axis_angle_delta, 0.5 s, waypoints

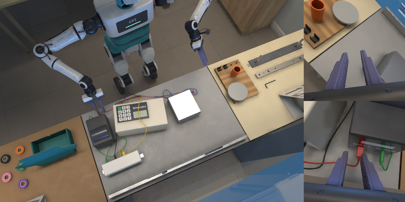R 448 -421 77, 47 -4 -88, -6 -100 1, 30. L 512 332 215, 68 14 -72, 62 -63 46, 30. Base. Camera 993 -301 1458, -31 15 -94, 47 88 -1

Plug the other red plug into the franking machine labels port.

right position: -1.9 11.8 4.2; rotation: -0.17 0.28 0.95 19.1; gripper: 2.0
left position: 0.0 -0.1 0.0; rotation: -0.17 0.05 -0.98 0.6
base: 0.0 0.0 0.0
